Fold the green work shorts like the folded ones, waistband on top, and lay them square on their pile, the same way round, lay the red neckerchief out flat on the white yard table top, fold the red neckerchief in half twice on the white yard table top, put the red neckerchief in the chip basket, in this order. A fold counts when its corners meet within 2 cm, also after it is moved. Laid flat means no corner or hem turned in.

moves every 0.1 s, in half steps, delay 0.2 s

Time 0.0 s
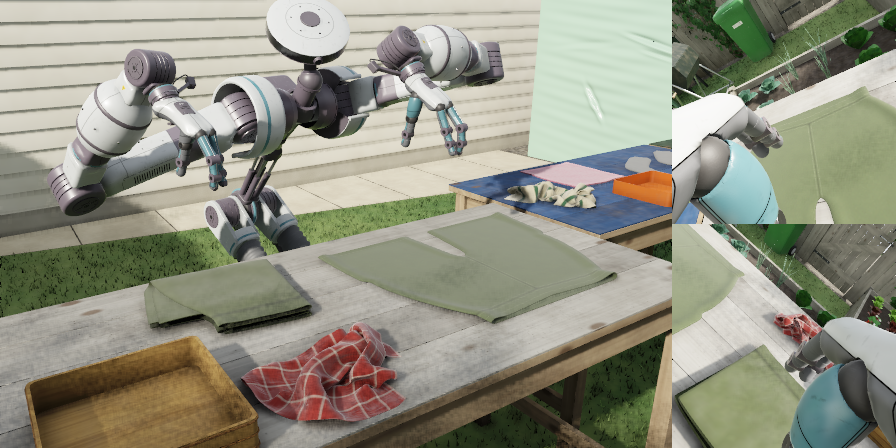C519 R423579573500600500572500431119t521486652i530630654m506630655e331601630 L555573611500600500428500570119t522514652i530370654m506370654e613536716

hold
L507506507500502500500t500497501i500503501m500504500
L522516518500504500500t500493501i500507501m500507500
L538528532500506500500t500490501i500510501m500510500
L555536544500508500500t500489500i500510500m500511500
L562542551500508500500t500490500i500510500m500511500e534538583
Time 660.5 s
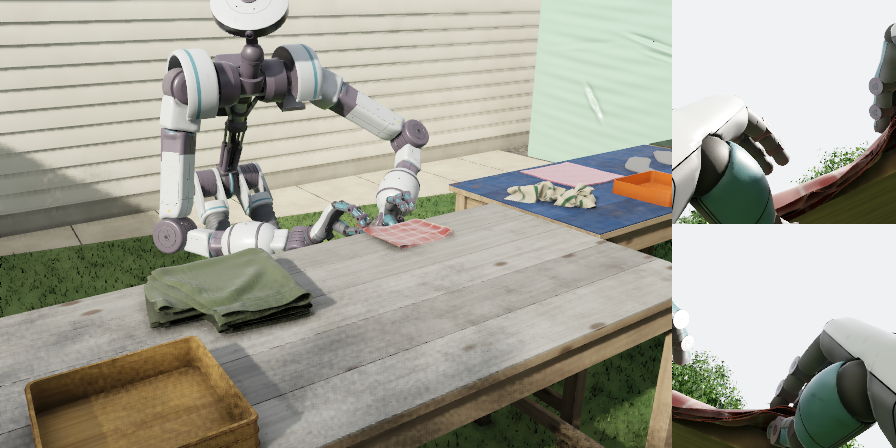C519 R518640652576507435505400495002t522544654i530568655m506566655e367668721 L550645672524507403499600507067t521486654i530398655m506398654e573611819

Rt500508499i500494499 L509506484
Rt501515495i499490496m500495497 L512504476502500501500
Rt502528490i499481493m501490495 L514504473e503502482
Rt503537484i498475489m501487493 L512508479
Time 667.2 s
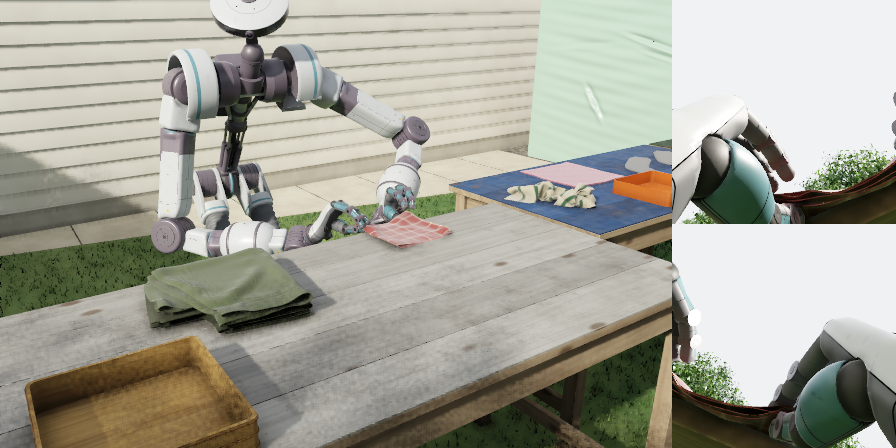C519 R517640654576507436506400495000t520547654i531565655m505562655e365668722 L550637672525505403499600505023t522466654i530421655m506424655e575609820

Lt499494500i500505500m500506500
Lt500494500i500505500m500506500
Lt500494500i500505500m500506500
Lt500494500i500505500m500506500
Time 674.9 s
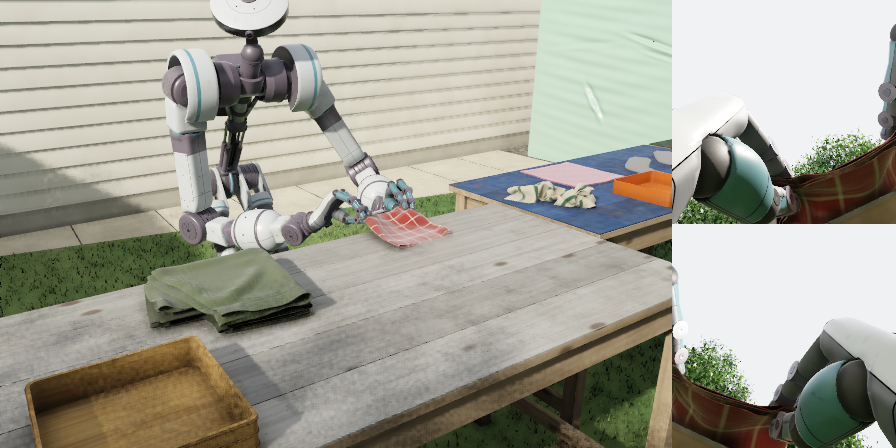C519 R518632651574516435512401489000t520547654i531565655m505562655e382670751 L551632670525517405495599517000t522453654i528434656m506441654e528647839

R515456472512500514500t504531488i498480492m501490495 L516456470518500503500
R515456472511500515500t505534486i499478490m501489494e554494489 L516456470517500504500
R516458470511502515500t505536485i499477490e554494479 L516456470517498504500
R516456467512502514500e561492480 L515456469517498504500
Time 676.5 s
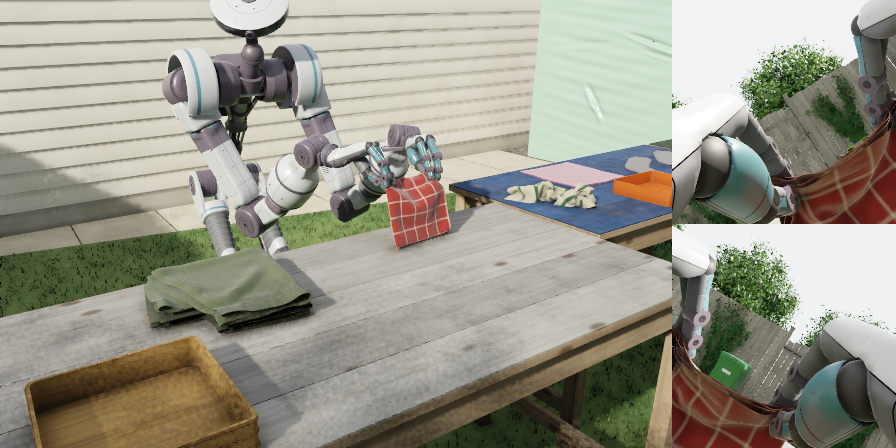C519 R532601627555566448548424455000t521548654i531564655m506562655e434658733 L564602645520566428483575564000t523453654i528434656m506441654e515661777

R499460463509504509500t505533486i499476490e501476398 L499462463512500504500
R498462462509502509500t504531488i499478491m501490495e494474398 L498464462512498504500
R495462462509502509500t503524491i499483493m501492496e490468397 L495464459512498504500
R493464461509502509500t502519494i498488495m501494497e487466398 L492464460512498504500
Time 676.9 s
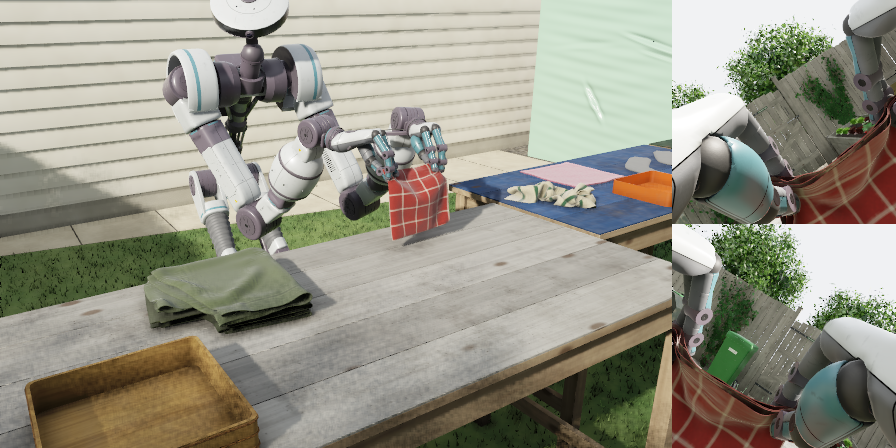C519 R533593620548574453552432448000t520548654i530565655m506561655e437653713 L565594638518574435480567571000t523453654i528434656m506441654e523655763

R489464460509502509500t502521493i497487495e483464400 L489466460512500504500e544456455
R488466462509502509500t502518494i499487495e479460402 L485466462510500503500e556452466
R483464466509502509500t502521493i499485494e475458404 L485466465510498503500e545452464
R479466468509502509500t502519494i500487495m500494497e472456409 L480468466510498503500
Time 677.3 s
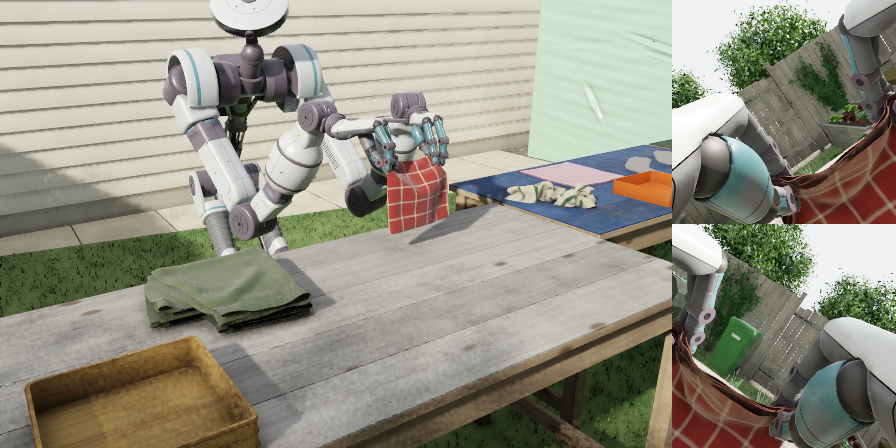C519 R531586612543579456555439443000t521547654i530565656m506562655e434646693 L563587630516580442478560577000t523453654i528434656m506441654e528647750

R474466467507502507500t503521493i499485494e466456412 L474466464510500503500
R473468466507502505500t503524492i499483494m500492496e461456416 L472468468509500501500
R472470468507500505500t502520493i499485494m501493496e458456421 L472470468508500503500
R472470468507500505500t502519494i499486495m501494497e456454424 L470470469506500502500e522460466
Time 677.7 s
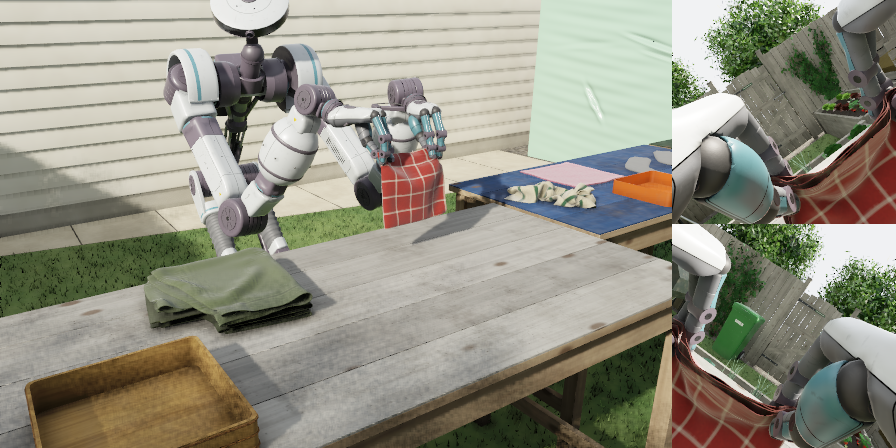C519 R527579606537584460558445439000t521547654i530565656m506562655e429638674 L559581623516584448476554581000t523452654i528434656m506441654e534639741

R470470469507500505500e453452428 L470470466506500502500e533454474
R469472468505500503500e450452433 L472474468506500502500e525458471
R469472468505500503500e447452436 L470476466505500503500
R467476464505500503500t503523492i500484494m501493496e452452444 L468476465506500502500
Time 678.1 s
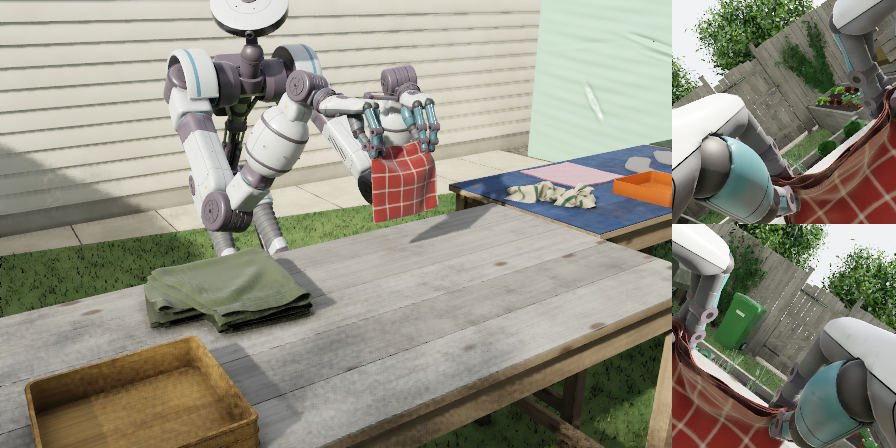C519 R521573599534587463559450437000t520547654i530565656m506562655e420629659 L553575617515587453475549583000t523452654i528434656m506441654e538631734

R467476464507502505500t503521493i500486495e467460457 L465476466506500502500e513458468
R468476465t502520494m501494497 L469476468506500502500e527452475
R474480471505500503500t502519494i498487495m500494497 L475482473506500502500e519460477
R477482477 L479484475e501472474
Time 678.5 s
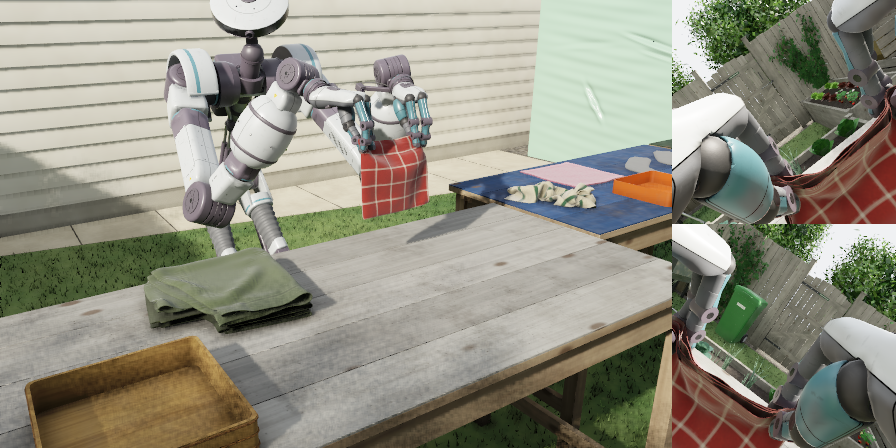C519 R514568592531589466560454435000t521547655i531564655m506562655e411619648 L546570610513589457475545585000t523452654i528434656m506441654e539624726

R482488480502500504500 L481488479502502501500e503478482
R486492485 L486490485502500501500e510480493
hold
R498498499
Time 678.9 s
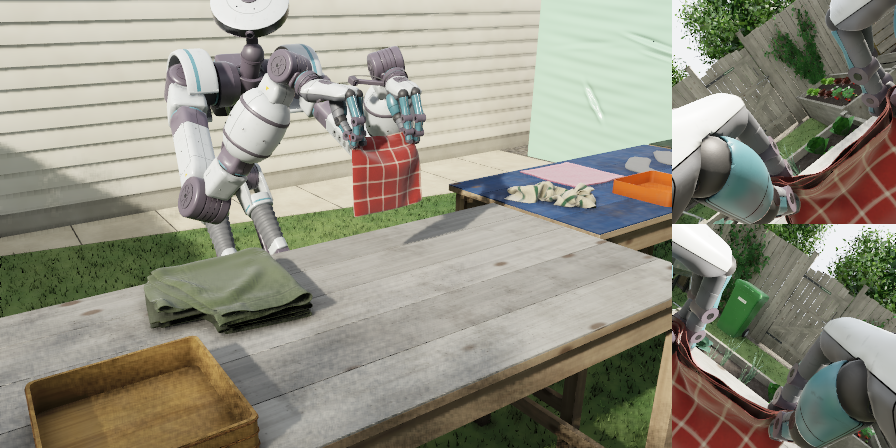C519 R509565587529590468561457433000t521546655i531564655m505561655e409616645 L541567605513591459474542587000t523452654i528434656m506441654e541617721

hold
hold
hold
hold
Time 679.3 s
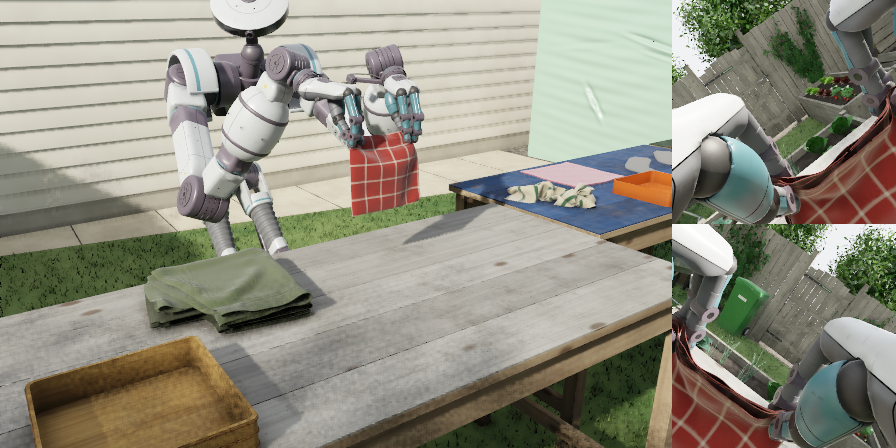C519 R509564587529590468561457433000t521546655i531564655m505561655e409615644 L541566604512591460474542587000t523452654i528434656m506441654e542615721

hold
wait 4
L500502500
R500502500
Re499498504 L500502500e501496506
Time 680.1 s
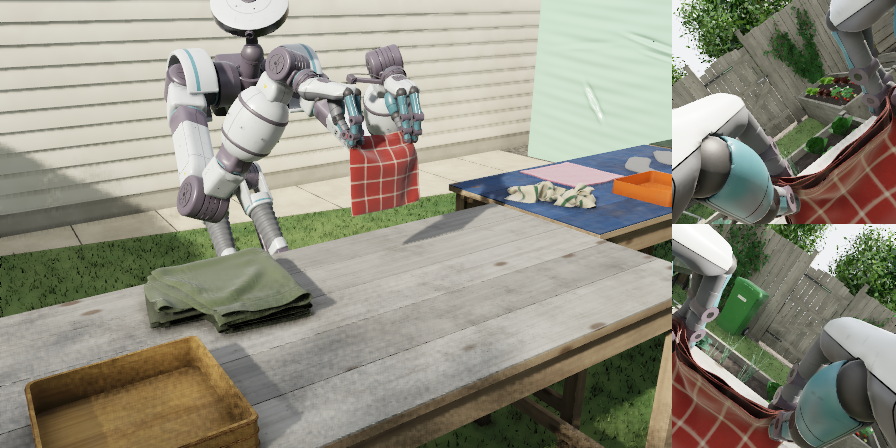C519 R509564587529590468561457433000t521546655i531564655m505561655e409615644 L541566604512591460474542587000t523452654i528434656m506441654e542615721

R500502500e495494507 Le499492509
Re491490509 Le498490513
Re489490512 L500504500e496490517
R500504500e487488515 L500504500e493488520
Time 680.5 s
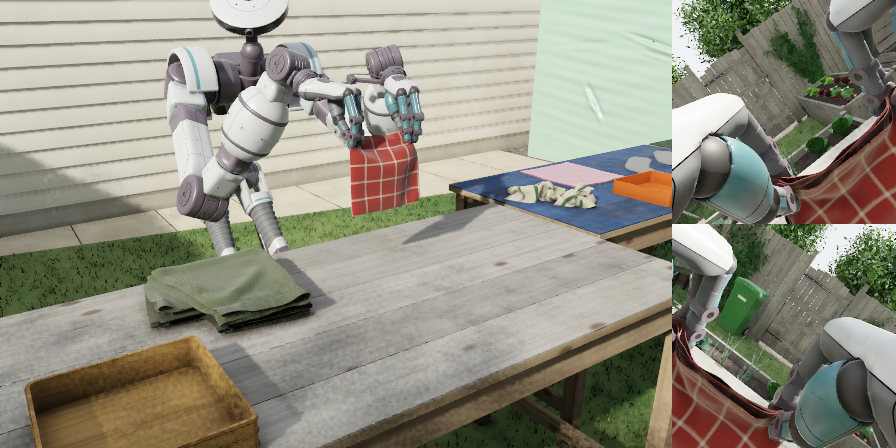C519 R509564586529590468561457433000t521546655i531564655m505561655e408614645 L541566604512591460474542587000t523452654i528434656m506441654e542615722

Re486484517 Le492484521
Re483484520 Le493482524
Re483480520 L500504500e491480526
R500504500e481478521 Le490478527
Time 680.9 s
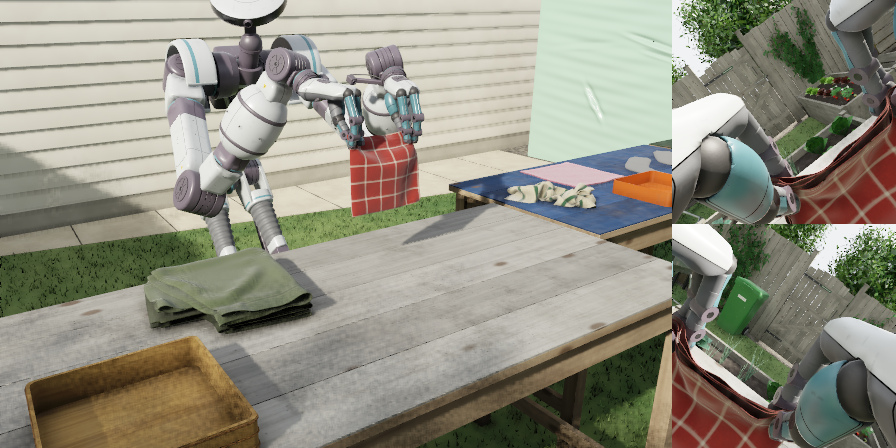C519 R509565586529590468561457433000t521546655i531564655m505561655e406612648 L541566604512591460474542587000t523452654i528434656m506441654e541612726

R500504500e479476522 Le490476527
Re481476523 Le490474527
Re483474524 Le490474527
R499502502502500501500e481472523 Le489472529
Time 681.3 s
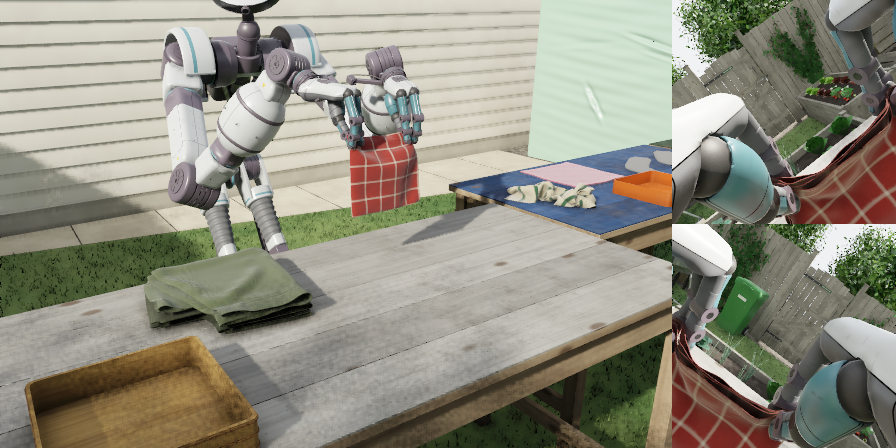C519 R509565586529590468561457433000t521546655i531564655m505561655e402607652 L541567604512591460474542587000t523452654i528434656m506441654e540608731

Re480470525 Le489468529
R500500500e480468525 L499500502e488466531
Re480468525 L499500502e488468528
R500500500e482472522 L500500500e488470524
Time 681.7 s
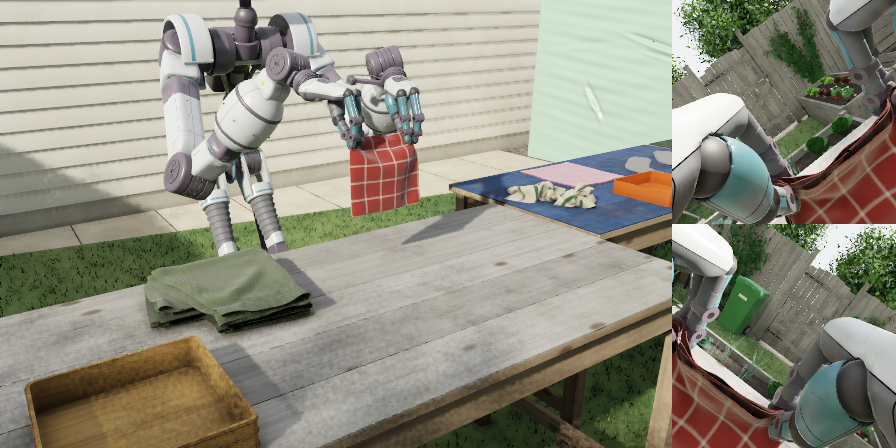C519 R509565587528591468561458433000t521546655i531564655m505561655e398602656 L541567604512591460474542587000t523452654i528434656m506441654e538602736

R500500500e487478518 L500500500e492476519
R500498500e490482515 L500498500e495480514
Re493486510 Le496484509
R500494500498500499500 L503494500
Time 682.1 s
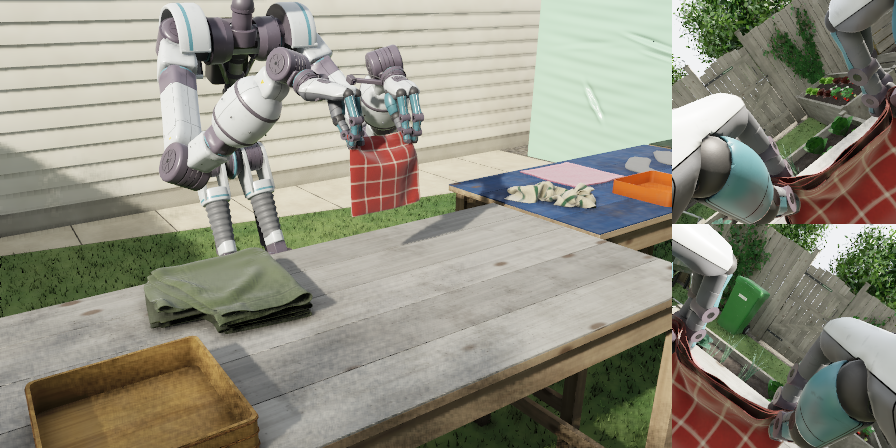C519 R509565586528591469561458433000t521546655i531564655m505561655e395596661 L541567604512591460474542587000t523452654i528434656m506441654e535596741

L500498500
hold
hold
R500496500
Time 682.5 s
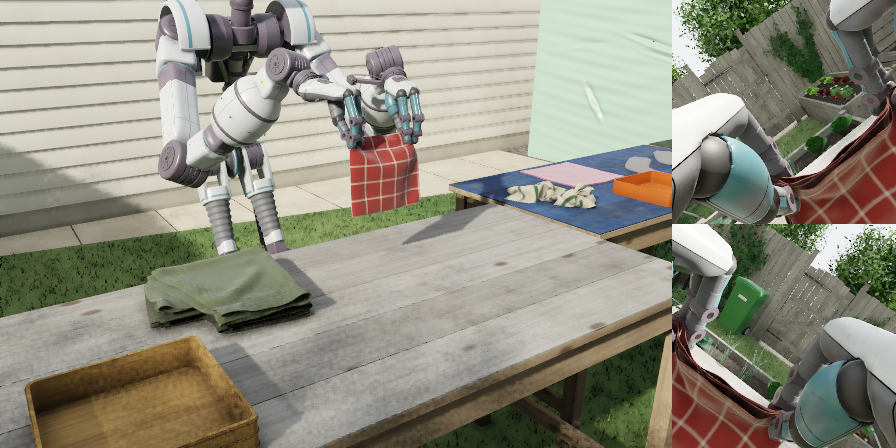C519 R509565587529590468561457433000t521546655i531564655m505561655e394594662 L541567604512591460474542587000t523452654i528434656m506441654e535594743

hold
hold
hold
hold
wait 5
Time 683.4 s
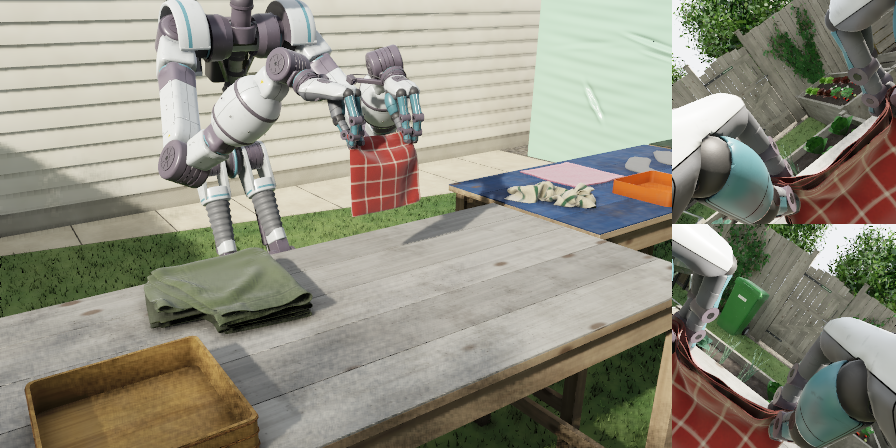C519 R509564587529590468561457433000t521546655i531564655m505561655e394594662 L541566604512591460474542587000t523452654i528434656m506441654e535594743

B501498500
B501496501
L500498500 B502493501
B503491500
B504489499
B504487500
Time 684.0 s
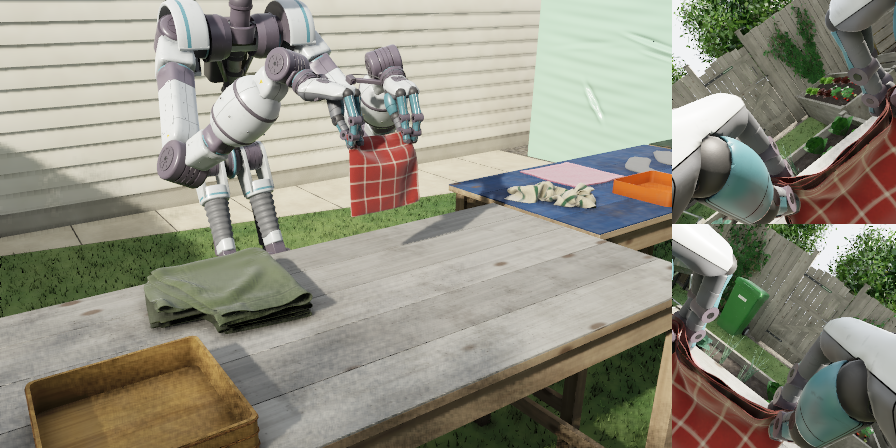C519 R508564585529590468561457433000t521546655i531564655m505561655e394594661 L540566603512591460474542587000t523452654i528434656m506441654e534594742

B505485500
B505482500
B506480500
B506478500
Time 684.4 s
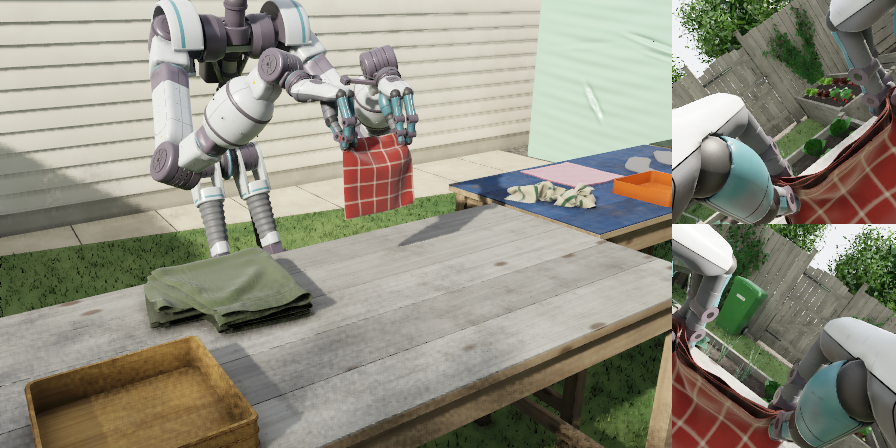C519 R504564581529590468561457433000t521546655i531564655m505561655e390594657 L536566599512591460474542587000t523452654i528434656m506441654e530594738

B507477500
B508475500
B509473501
B509471500
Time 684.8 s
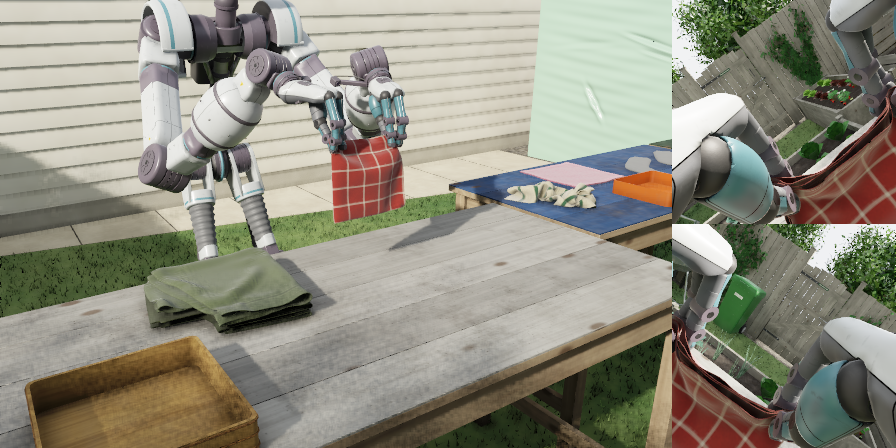C519 R497564574529590468561457433000t521546655i531564655m505561655e384594651 L529566592512591460474542587000t523452654i528434656m506441654e524594731

B509469500
B510468500
B511466500
B511465500
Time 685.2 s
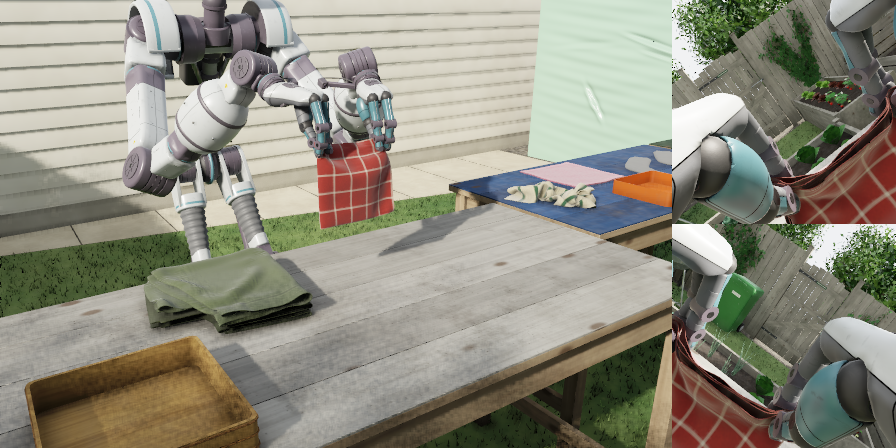C519 R489564565529590468561457433000t521546655i531564655m505561655e376594642 L521566583512591460474542587000t523452654i528434656m506441654e516594723

B511463500
B512462500
B512461500
B512461500
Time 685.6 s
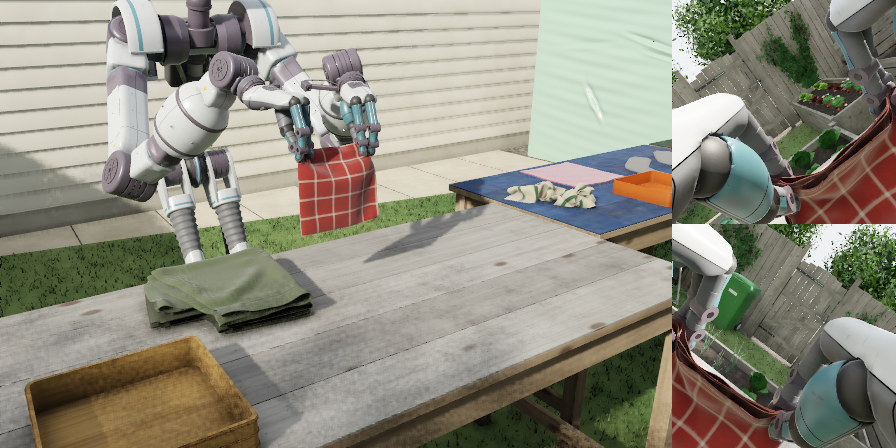C519 R479564554529590468561457433000t521546655i531564655m505561655e366594631 L511566572512591460474542587000t523452654i528434656m506441654e506594712

B512460500
B513458500
B513457501
B514457501
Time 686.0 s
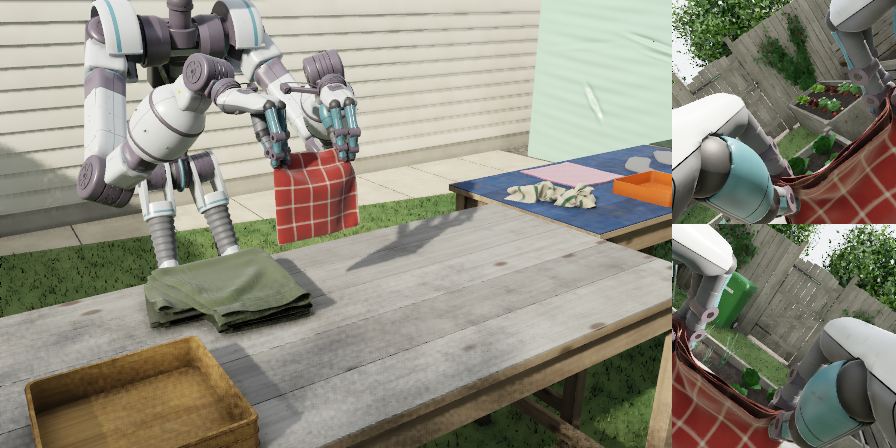C519 R468564542529590468561457433000t521546655i531564655m505561655e355594619 L500566560512591460474542587000t523452654i528434656m506441654e495594700

R498500499 B514457500
B514456500
B513456500
B513456500
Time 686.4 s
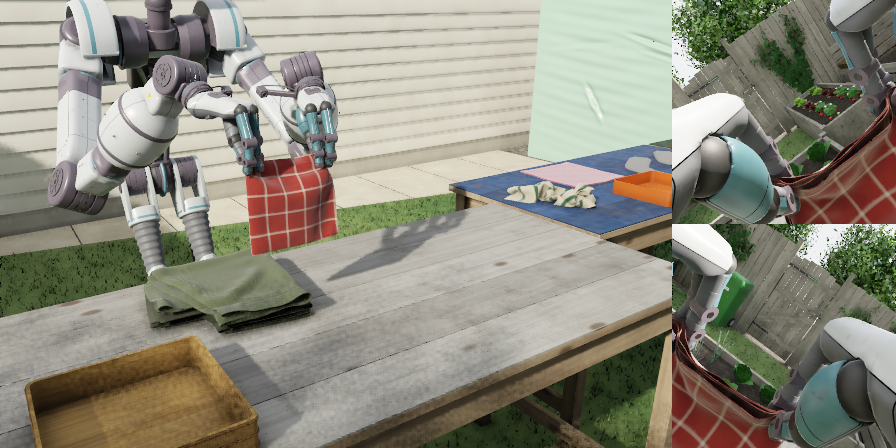C519 R455564529529590468561457433000t521546655i531564655m505561655e343594606 L488566546512591460474542587000t523452654i528434656m506441654e483594687

B513456500
B514456500
B514456500
B514456500
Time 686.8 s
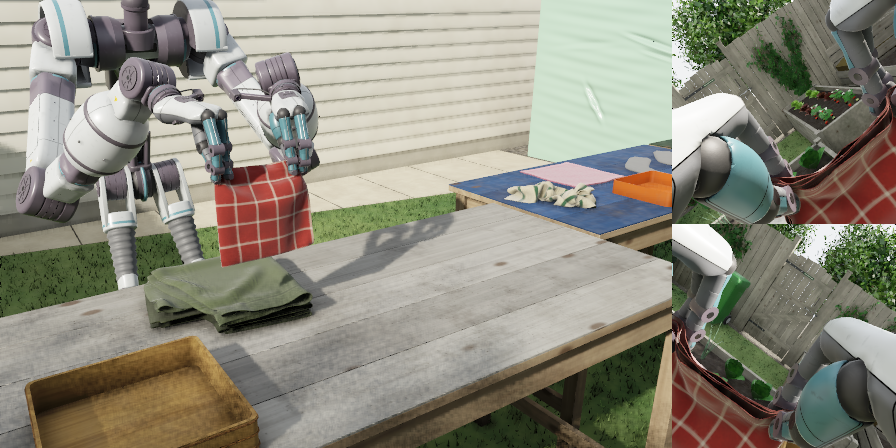C519 R443564515529590468561457433000t521546655i531564655m505561655e330594592 L475566533512591460474542587000t523452654i528434656m506441654e470594673

B513456500
B513457500
B513458500
B513459500
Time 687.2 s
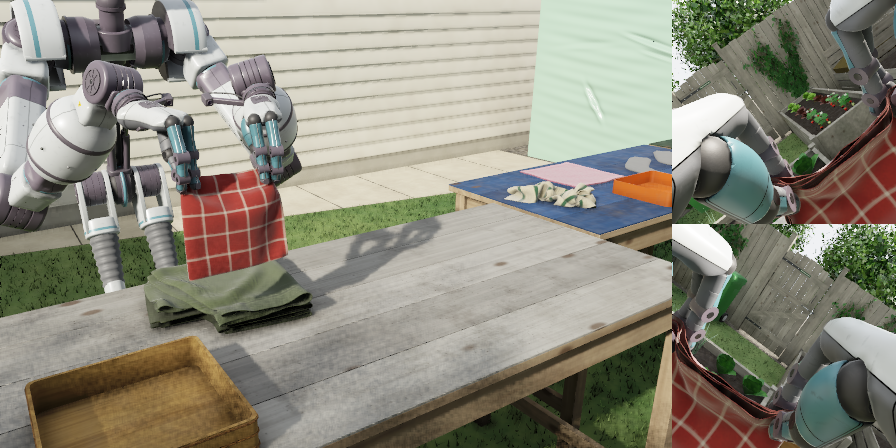C519 R430564501529590468561457433000t521546655i531564655m505561655e317594578 L463566519512591460474542587000t523452654i528434656m506441654e458594660

B512460500
B512461500
B512462500
B512463500
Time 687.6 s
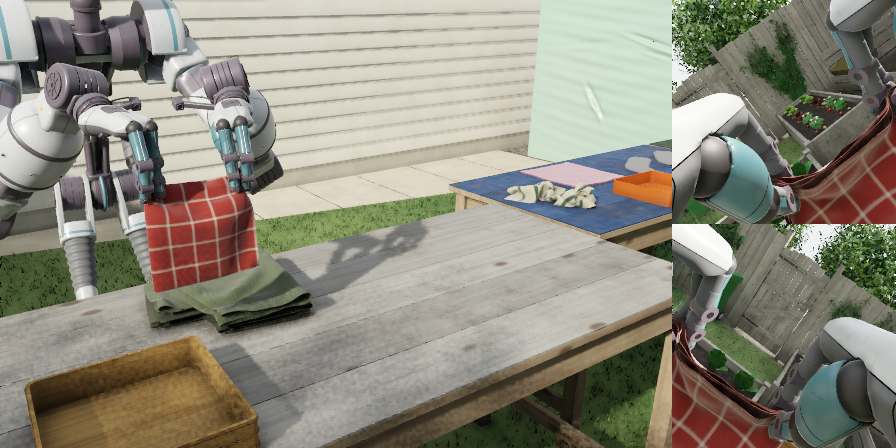C519 R419564489529590468561457433000t521546655i531564655m505561655e306594566 L451566507512591460474542587000t523452654i528434656m506441654e446594647

B511464501
B511465501
B510467500
B510469500
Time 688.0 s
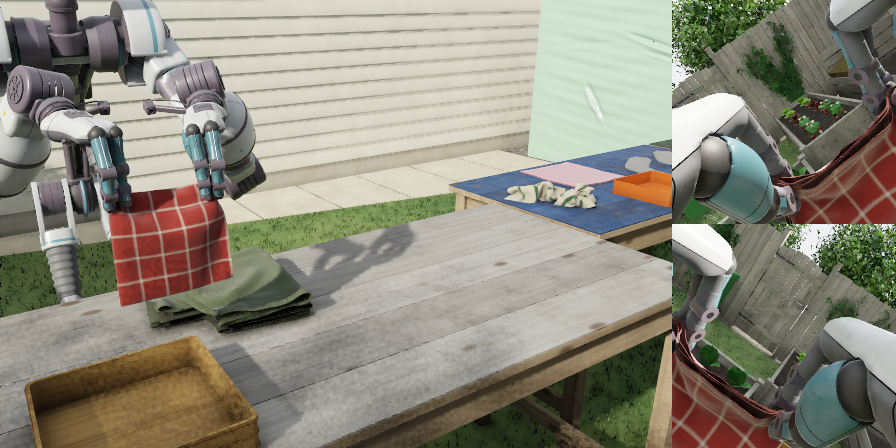C519 R408564478529590468561457433000t521546655i531564655m505561655e295594554 L441566496512591460473542587000t523452654i528434656m506441654e435594635

B509470500
B509472500
B508474500
B507476500
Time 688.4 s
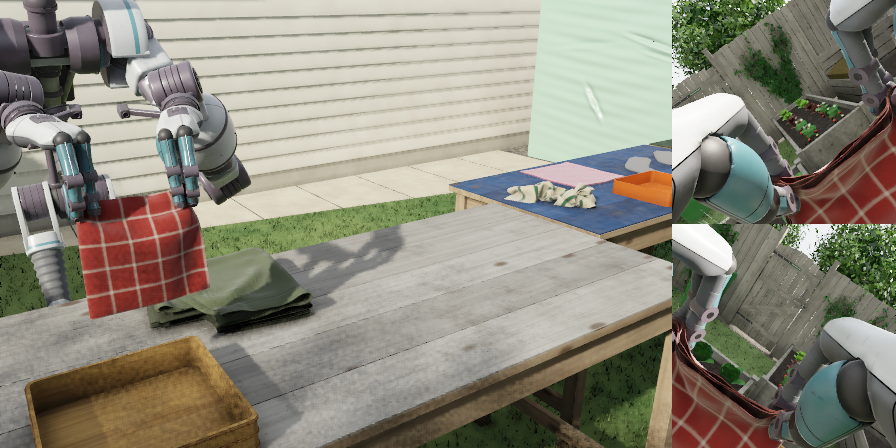C519 R400564468529590468561457434000t521546655i531564655m505561655e286594544 L432566486512591460473542587000t523452654i528434656m506441654e426594625

B507477500
B506479500
B506481500
B505484500
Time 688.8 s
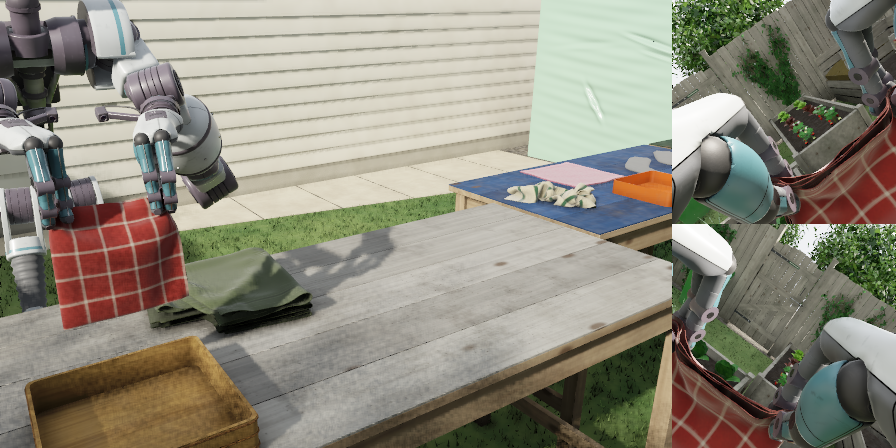C519 R393564461529590468561457434000t521546655i531564655m505561655e279594537 L425566479512591460473542587000t523452654i528434656m506441654e419594618

B505486500
B504488500
B503490500
B502492500
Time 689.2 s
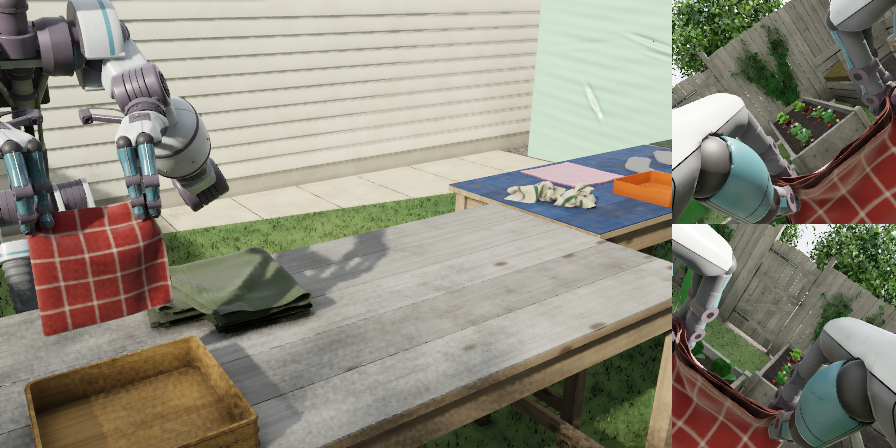C519 R388564456529590468561457433000t521546655i531564655m505561655e274594531 L420566473512591460473542587000t523452654i528434656m506441654e414594612

B501495500
B501497500
L502500501
hold
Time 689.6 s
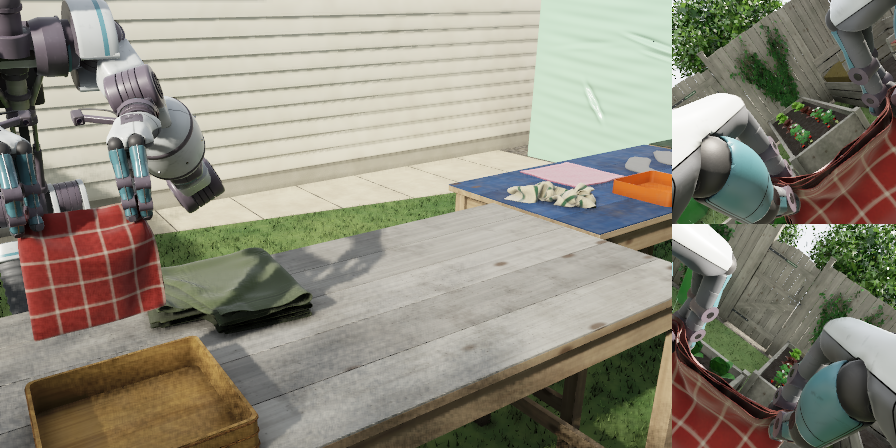C519 R386564453529590468561457433000t521546655i531564655m505561655e272594529 L418566471513591460473542587000t523452654i528434656m506441654e412594610

hold
hold
hold
hold
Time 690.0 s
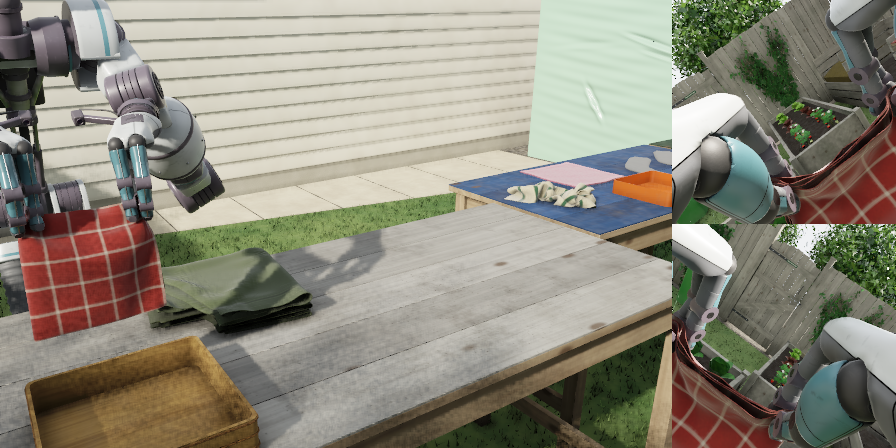C519 R386564453529590468561457434000t521546655i531564655m505561655e272594529 L418566471512591460473542587000t523452654i528434656m506441654e412594610

hold
hold
R506500492 L506500492
R510500483498500499500 L512500484498500499500
R518500471 L518500471
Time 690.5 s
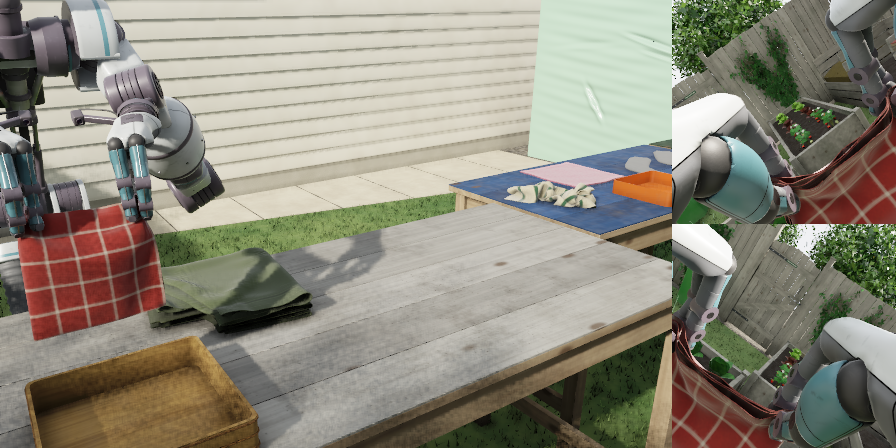C519 R386564453529590468561457434000t521546655i531564655m505561655e272594529 L418566471512591460473542587000t523452654i528434656m506441654e412594610

R523502465498500499500 L523502465497500500500
R526500460497500498500 L525500461496500499500
R525502461t502521493i498486495 L525500461
R524502463497500498500 L524502463497500498500
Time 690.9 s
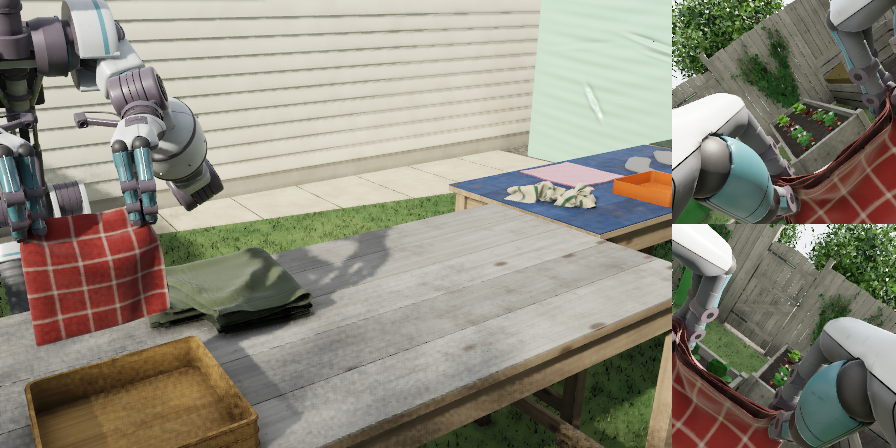C519 R390564447530590467561456434000t521546655i531564655m505561655e274592527 L422566465513590459474543586000t523452654i528434656m506441654e412592607

R522498462t503524491i499484494m501493496 L525498461496500499500
R523502460498500496500t503523492i500484494 L524502463496500499500
R523502460498500496500t502519494i499486495m501494497 L525502461496500499500
R523502460497500498500t502522492i498485494m501493496 L525502461494500498500
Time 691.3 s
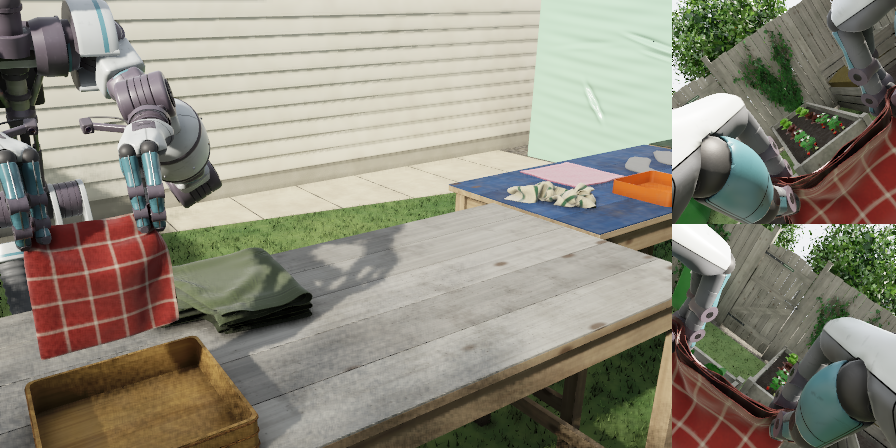C519 R395565440530589466560455435000t521547654i531564655m505561655e278589525 L427566457513589457474545585000t523452654i528434656m506441654e412589603

R524500463497500498500t503525491i497483493 L525500461
R524504463497500498500t503528489i498481492m501491495e506472482 L524502463497500498500
R523502460497500498500t504531488i498479491m501490495e495464472 L524500463497502498500
R520502458497500498500t504528489i499480492m501491495e499466474 L522502462494500498500e516470487
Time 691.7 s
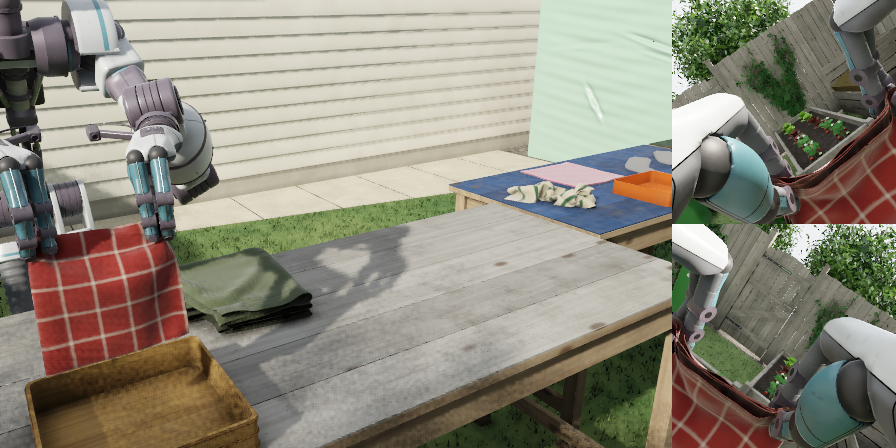C519 R400565432532588465560453435000t520547654i530565656m505561655e283585524 L432567449513588455474547584000t523452654i528434656m506441654e411585599

R521504461498500496500t504531488i499478491e512476486 L522506462496500499500e526466491
R522504462496500495500t506534486i502476490m502490495 L527502462494500498500e519466487
R525502461495500497500t506535485i503475489m502490494 L527502462494500498500
R522506462495500497500 L522506462494500498500
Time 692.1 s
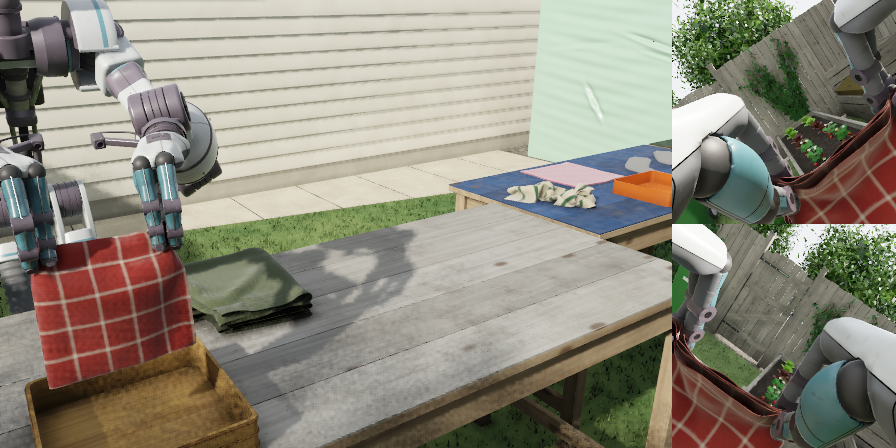C519 R404566423534587464559450436000t520547654i529565655m504561655e284578519 L436567441514587452475550583000t523452654i528434656m506441654e414579595

R521504461495500497500 L521506461494500498500
R519508459495500497500 L522506462494500498500
R521508461495500497500 L524508463
R522508462495500497500 L524508463494500498500
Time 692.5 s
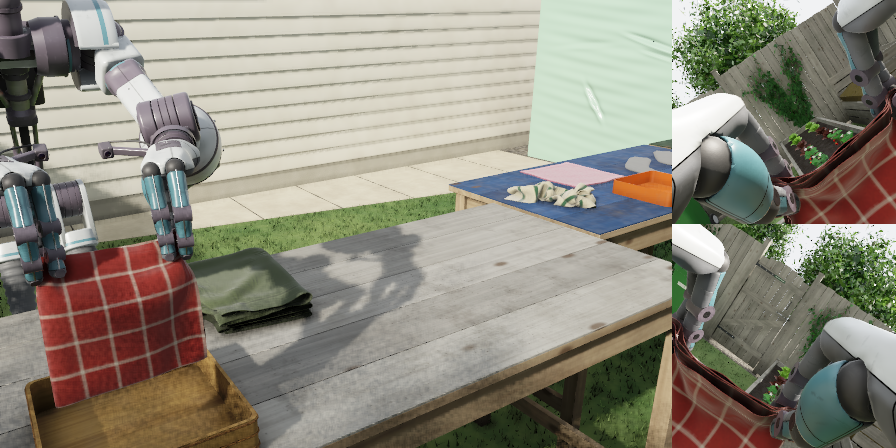C519 R409567416536585461558447438000t520548654i529565656m504560654e288574518 L441568433515585449476553581000t523452654i528434656m506441654e413574591

R521508461496502495500 L524508463494500498500
R521510461496502495500 L524512463494500498500
R521512461493500495500 L522510462494500498500
R519514462493500495500 L521514463494500498500
